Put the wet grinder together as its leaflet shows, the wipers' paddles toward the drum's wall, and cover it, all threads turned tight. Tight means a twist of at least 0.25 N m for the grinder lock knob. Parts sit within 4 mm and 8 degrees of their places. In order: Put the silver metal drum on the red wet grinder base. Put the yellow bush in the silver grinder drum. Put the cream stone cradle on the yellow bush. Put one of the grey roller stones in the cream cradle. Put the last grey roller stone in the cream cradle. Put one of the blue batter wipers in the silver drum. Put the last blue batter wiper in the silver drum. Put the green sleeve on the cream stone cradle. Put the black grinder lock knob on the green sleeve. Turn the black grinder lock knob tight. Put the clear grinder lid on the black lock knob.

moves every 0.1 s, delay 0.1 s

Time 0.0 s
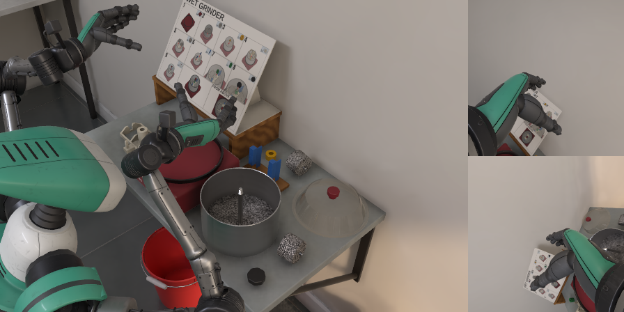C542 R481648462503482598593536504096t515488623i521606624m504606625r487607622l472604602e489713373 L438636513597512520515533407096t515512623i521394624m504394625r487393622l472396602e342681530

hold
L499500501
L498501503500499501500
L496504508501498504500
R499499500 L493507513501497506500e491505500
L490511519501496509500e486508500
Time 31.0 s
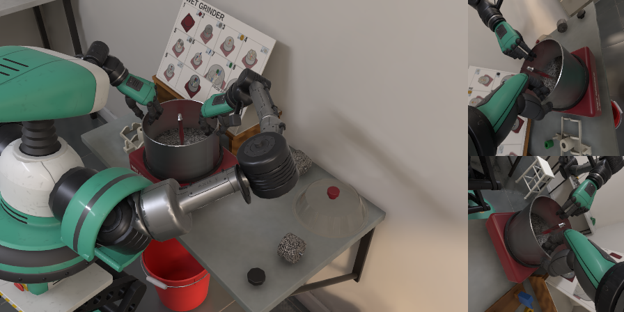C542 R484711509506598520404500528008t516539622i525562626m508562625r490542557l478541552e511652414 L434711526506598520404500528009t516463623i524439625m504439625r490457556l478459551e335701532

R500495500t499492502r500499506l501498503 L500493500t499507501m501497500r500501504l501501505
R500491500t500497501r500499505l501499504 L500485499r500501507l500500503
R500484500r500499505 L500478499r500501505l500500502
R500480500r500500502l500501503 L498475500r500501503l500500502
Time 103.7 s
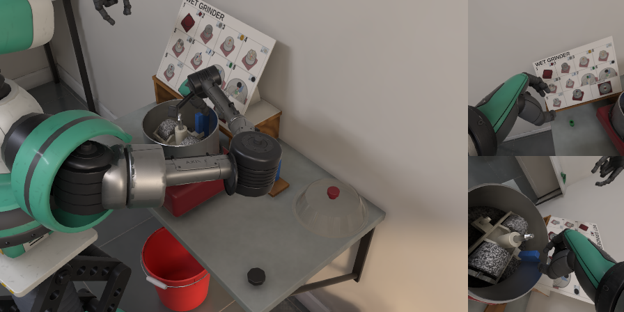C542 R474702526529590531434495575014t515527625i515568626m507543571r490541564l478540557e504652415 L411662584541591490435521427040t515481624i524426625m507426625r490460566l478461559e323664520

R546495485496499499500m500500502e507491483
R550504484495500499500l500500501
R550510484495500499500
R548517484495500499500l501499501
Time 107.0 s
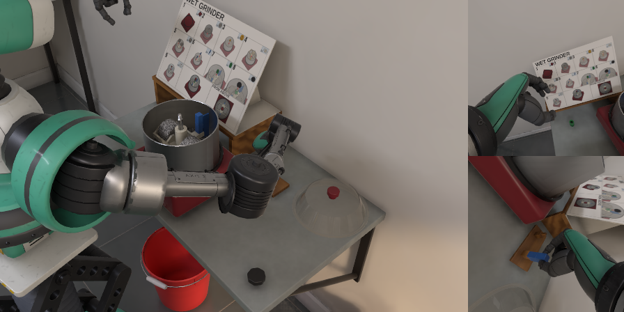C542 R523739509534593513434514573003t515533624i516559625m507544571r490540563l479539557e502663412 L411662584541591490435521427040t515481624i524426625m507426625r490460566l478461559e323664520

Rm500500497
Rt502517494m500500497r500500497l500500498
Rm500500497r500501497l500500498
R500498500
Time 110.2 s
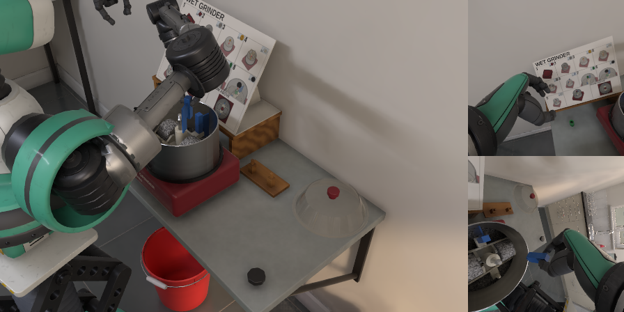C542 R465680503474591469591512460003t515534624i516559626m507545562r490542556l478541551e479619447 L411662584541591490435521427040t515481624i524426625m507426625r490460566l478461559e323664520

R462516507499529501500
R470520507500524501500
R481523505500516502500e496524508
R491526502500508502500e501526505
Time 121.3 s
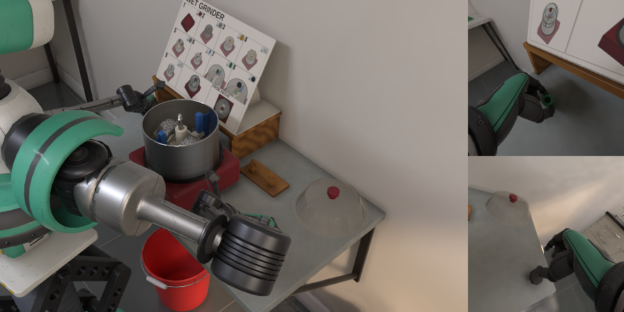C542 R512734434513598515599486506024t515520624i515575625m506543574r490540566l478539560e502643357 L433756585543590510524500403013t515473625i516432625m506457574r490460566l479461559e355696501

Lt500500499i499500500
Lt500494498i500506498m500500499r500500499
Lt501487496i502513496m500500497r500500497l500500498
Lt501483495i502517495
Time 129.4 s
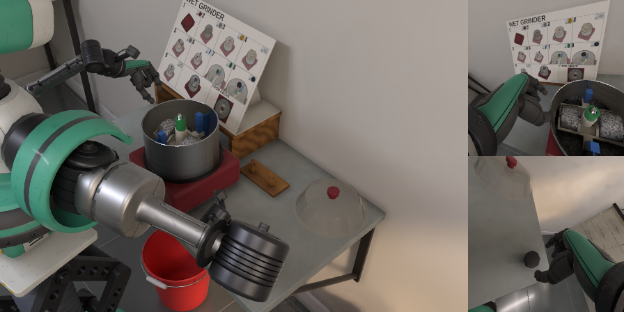C542 R510746424500600500600500506039t515509624i515584625m506543574r490540566l478539560e501646357 L436698540542591495471508404024t515480624i515426625m506457574r490459566l478460559e331690505

L459510538505499500500
L460512538505500500500l500501501
L461514538505500500500e462481495
L461515538505499500500e466480495
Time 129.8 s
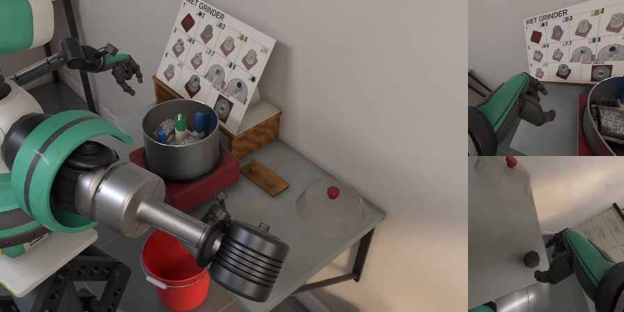C542 R510746424500600500600500506039t515509624i515584625m506543574r490540566l478539560e501646357 L421702554542591500472514405024t515480624i515426625m506457574r490459566l479461559e318686503

L463517535504499500500
L467518531504500500500
R500500500 L474519525503500500500
L480518519502499500500
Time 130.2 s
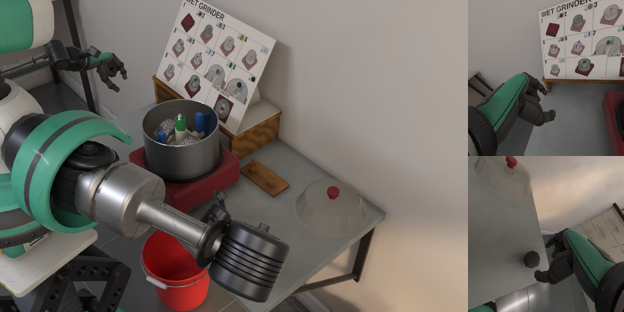C542 R510746424500600500600500506039t515509624i515584625m506543574r490540566l478539560e501646357 L407708568542591506472519406024t515480624i515426625m506457574r490459566l479461560e306679501

L488515512
L493511506501500500500
L498506502
hold
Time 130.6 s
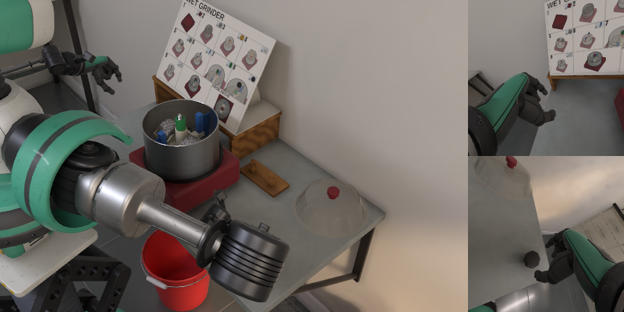C542 R510746424500600500600500506039t515509624i515584625m506543574r490540566l478539560e501646357 L402714572542591508472521406024t515480624i515426625m506457574r490459566l479461560e303678499

L500500500
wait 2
R499504502
R498510504
R497516506
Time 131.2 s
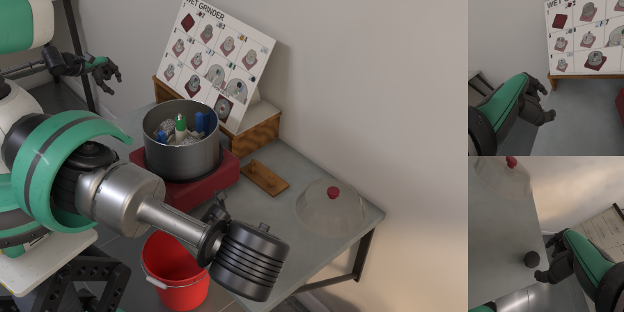C542 R510747424500600500600500506039t515509624i515584625m506543574r490540566l478539560e502646357 L402714572542591508472521406024t515480624i515426625m506457574r490459566l479461560e303678499

R497519506t500503500i500497500
R498518505t500506500i500492500
R499514504i500495500
R500507502t500504500i500495500
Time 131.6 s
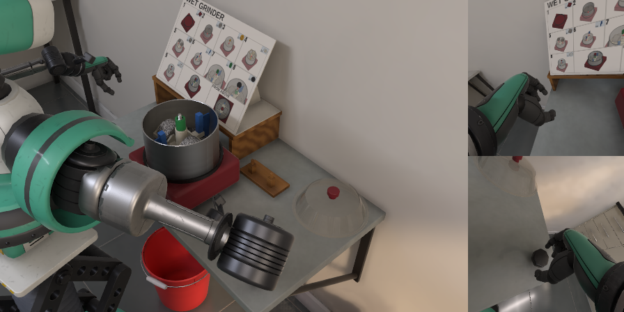C542 R509754427500600500600500506035t515512624i515581625m506543574r490540566l478539560e504650364 L402714572542591508472521406024t515480624i515426625m506457574r490459566l479461560e303678499

Rt500503500i500496500
Rt500503500i500496500
R500500500t500504500i500495500
Rt500504500
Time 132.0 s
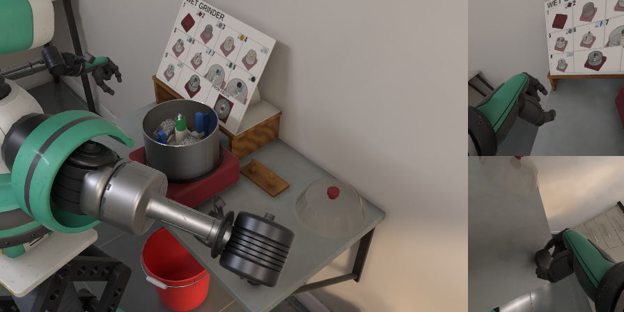C542 R509756427500600500600500506027t515517624i515575626m506543574r490540566l478539560e504650366 L402714572542591508472521406024t515480624i515426625m506457574r490459566l479461560e303678499

Rt501506499i501492499
Rt502523495i503476494m500500498r500500498l501500498
Rt503537488i505463486m500500497r500500497
Rt503535489i505466487m500500497r500500497l501500497
Rt503533490i503468488m500500497r500500497
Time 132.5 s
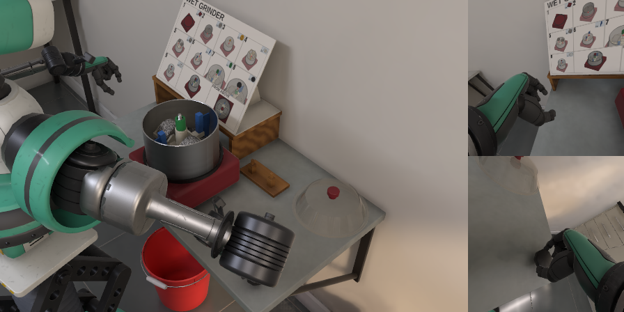C542 R509756427500600500600500506023t514520624i517572626m506543571r490540563l479539557e504651366 L402714572542591508472521406024t515480624i515426625m506457574r490459566l479461560e303678499

Rt504529492i502472491m500500497r500500497l501500497
Rt503523495i504478494m500500497r500500497
R500499500t502515497i503486497m500500497r500500497l500500498
R500493500t501511498i501490498m500500497r500501497l500500498
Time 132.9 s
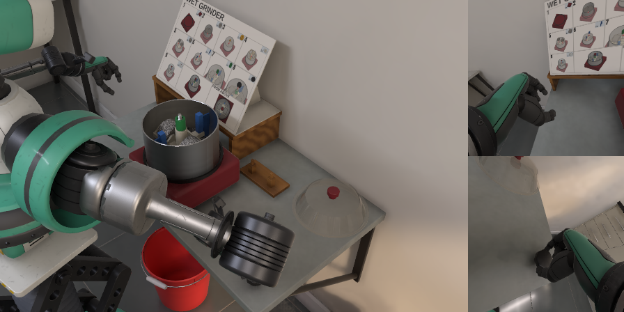C542 R509756427500600500600500506024t515519624i515572625m506543567r490540560l479539554e504650366 L402714572542591508472521406024t515480624i515426625m506457574r490459566l479461560e303678499

R500484501500499500500t501508499i501492499m500500497l500500498
R499471504500492500500m500501498l500501498
R497461509500483500500t501512498i502488498m500501498r500501499
R495454516500475500500t501515498i501486497l500501499
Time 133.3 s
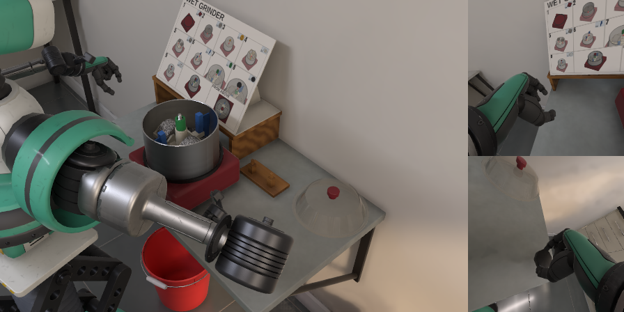C542 R509747428500600500599500513025t515518624i515573626m506544565r490541558l479540552e503648361 L402714572542591508472521406024t515480624i515426625m506457574r490459566l479461560e303678499

R494452522500470500500m500501499r499501499l500501499
R493455526501467500500m500501499r499501499
R491459529501466500500t501513497l500501499
R489464531500466500500t501512498i502488498r500501499
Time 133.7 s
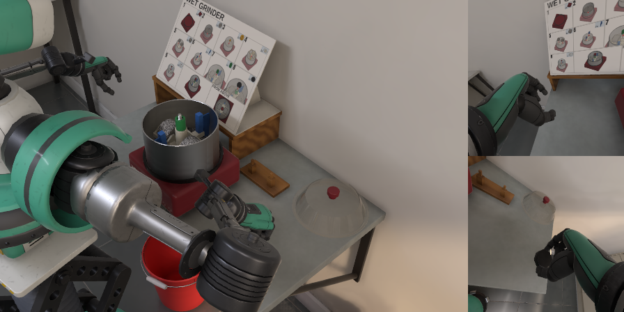C542 R506729437500600500585500553025t515519625i514573626m506545563r490542556l478541551e497642350 L402714572542591508472521406024t515480624i515426625m506457574r490459566l479461560e303678499

R488467532500466500500t501510498i502490498
R488471532500466501500t500511498
R488474532501466501500t500512498i501488498
R487476532501465501500t500515497i501486497
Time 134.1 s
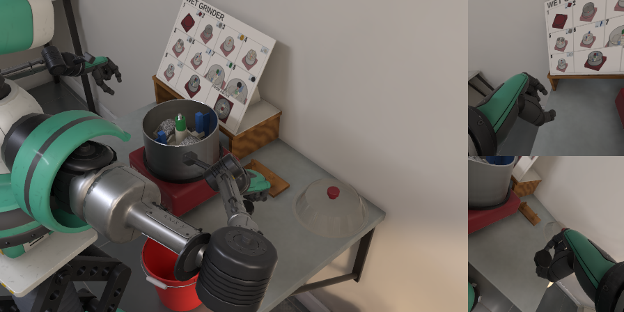C542 R501716450500600499551501586025t515519624i515573626m506545563r490543556l478542551e497640348 L402714572542591508472521406024t515480624i515426625m506457574r490459566l479461560e303678499

R486478533501465500500t501517497i502483496
R484480533500466500500i502484496
R484481533500466500500t502515497e517498532
R483482533500466500500i502485497e516496535
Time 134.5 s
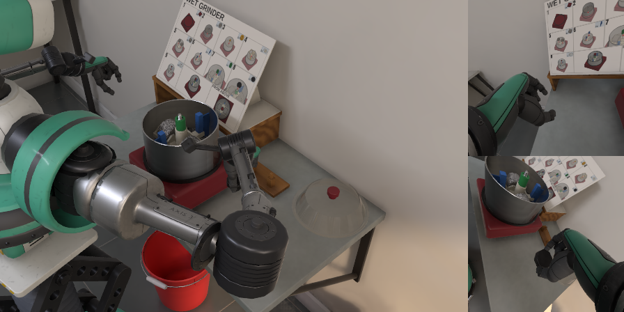C542 R495706465500600499499501600025t515519624i515572625m506545563r490543556l478542551e503640359 L402714572542591508472521406024t515480624i515426625m506457574r490459566l479461560e303678499

R483483533501466500500e515495540
R481485533500466501500t501517497i502484497
R480484534500466501500
R479485535500465501500
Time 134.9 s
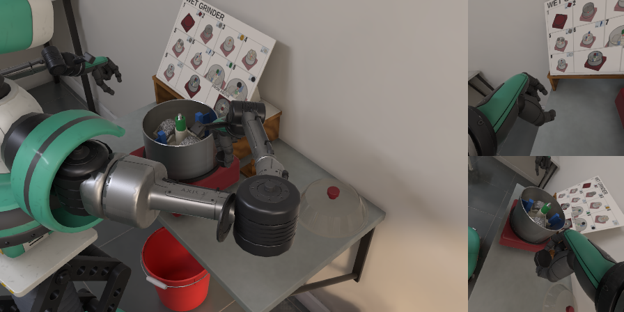C542 R488701477500600499458501591025t515519624i515572626m506545563r490543556l478542551e508639372 L402714572542591508472521406024t515480624i515426625m506457574r490459566l479461560e304678499

R478486535501465500500t500514498i501486497
R476487535501466500500t501513498i501487497
R474488536501467500500t501512498i501488497e495500561
R473488538500466500500t501510498i501490498e489499565
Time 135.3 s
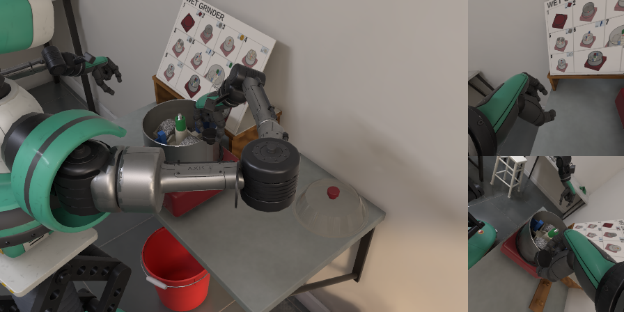C542 R479695492500600500420500560025t515519624i515572626m506545563r490543556l478542551e510640395 L402714572542591508472521406024t515480624i515426625m506457574r490459566l479461560e304678499

R471489539500467500500e482499567
R469491539500469500500t501513498i502487498e475501566
R469493537501471500500t501517497i502484497e469501562
R472497531501477500500t501518497i502483496e469501551
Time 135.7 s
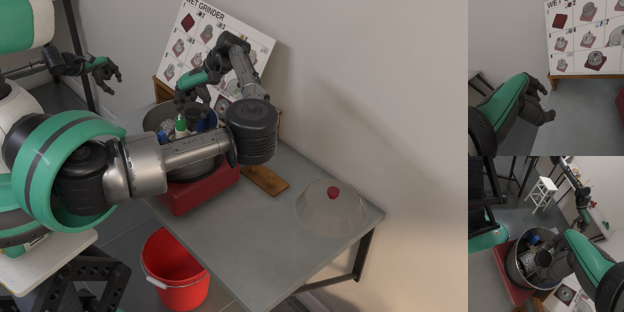C542 R467691508500600499402500519025t515518624i515572626m506545563r490543556l478542551e503639422 L402714572542591508472521406024t515480624i515426625m506457574r490459566l479461560e303678499

R477500524500483500500t501516497i502484496
R484503515500489499500t501515498i502486497
R490504509501493499500t501513498i502487497
R496503504i501488498
